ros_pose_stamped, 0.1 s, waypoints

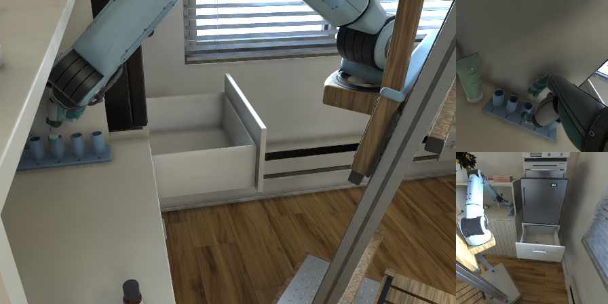R 730 443 894, 37 9 -92, 69 -69 21, 43, tips 15 18 124, 24 76 125, 6 76 125, -10 40 66, -22 39 60. Camera -1 942 1311, 45 -74 -50, -85 -53 2
pose: {position: {x: 0.7305, y: 0.4426, z: 0.8937}, orientation: {x: 0.899, y: 0.392, z: 0.193, w: 0.032}}
gripper: {position: 0.0434}
thumb: {thumb_x: 0.0149, thumb_y: 0.0176, thumb_z: 0.1243}
index: {index_x: 0.0236, index_y: 0.0759, index_z: 0.1253}
middle: {middle_x: 0.0061, middle_y: 0.0759, middle_z: 0.1249}
ring: {ring_x: -0.0100, ring_y: 0.0401, ring_z: 0.0661}
little: {little_x: -0.0217, little_y: 0.0389, little_z: 0.0599}

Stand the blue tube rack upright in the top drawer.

pose: {position: {x: 0.7324, y: 0.4392, z: 0.8649}, orientation: {x: 0.898, y: 0.392, z: 0.196, w: 0.033}}
gripper: {position: 0.0433}
thumb: {thumb_x: 0.0150, thumb_y: 0.0173, thumb_z: 0.1243}
index: {index_x: 0.0236, index_y: 0.0750, index_z: 0.1252}
middle: {middle_x: 0.0069, middle_y: 0.0756, middle_z: 0.1254}
ring: {ring_x: -0.0096, ring_y: 0.0401, ring_z: 0.0661}
little: {little_x: -0.0205, little_y: 0.0391, little_z: 0.0593}
